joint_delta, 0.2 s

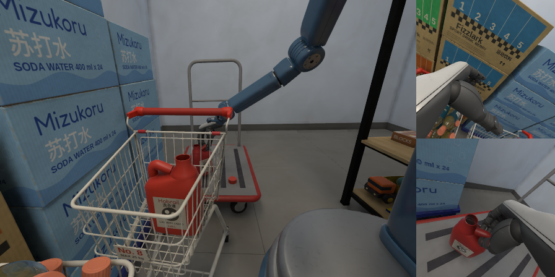R joints -8 38 -8 62 5 -25 68, 511 -712 355, 10 5 -99, 68 -73 4, 14, tips 21 50 176, 33 88 176, 9 83 177, -14 61 79, -31 60 72. L joints -9 49 -6 142 26 -49 102, 594 202 958, 41 -80 -44, -88 -48 5, 136, tips 21 15 175, 30 -148 177, 6 -149 178, -18 -150 173, -40 -147 146. Torso joints 327. Camera 418 355 810, 7 -93 -35, -100 -6 -3

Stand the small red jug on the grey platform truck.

R503492504488491510502486t503529489i498484494m499484492r499500500l501500500 Li500500500m500500500
